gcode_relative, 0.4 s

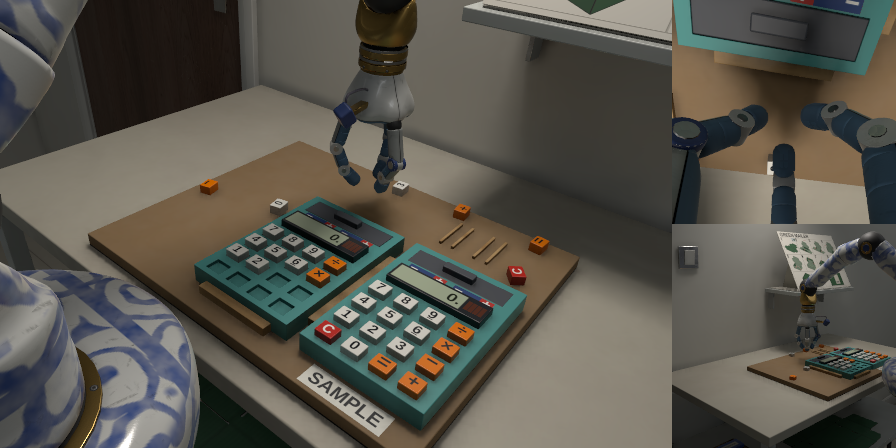R 591 60 883, -2 -1 -100, 36 93 -2, 29, tips 0 -22 147, 20 11 147, -19 11 147. Base. Camera 17 -328 1252, 66 51 -55, 64 -77 5

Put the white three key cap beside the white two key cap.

G91 G1 X73.7 Y4.8 Z-12.2 A-0.1 B-0.1 C23.4 S28.5
